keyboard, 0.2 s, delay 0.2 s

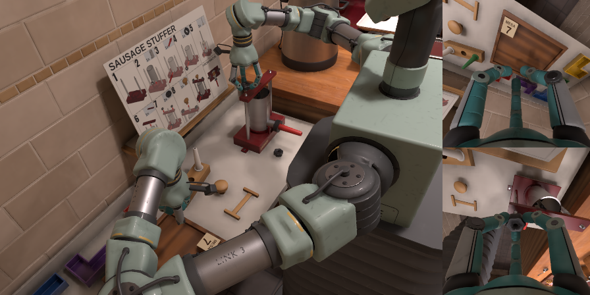R 20 638 998, 0 100 -1, 79 0 61, 27, tips 0 -21 147, 18 10 146, -19 10 146. L -173 665 505, -7 99 13, 34 15 -93, 17, tips 0 17 146, 14 -9 146, -14 -8 146. Base. Camera 921, -7 68 73, 100 10 0

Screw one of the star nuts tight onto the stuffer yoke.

R> f10 s1 k1 l1 x15 index 2 -1 2 L> x1
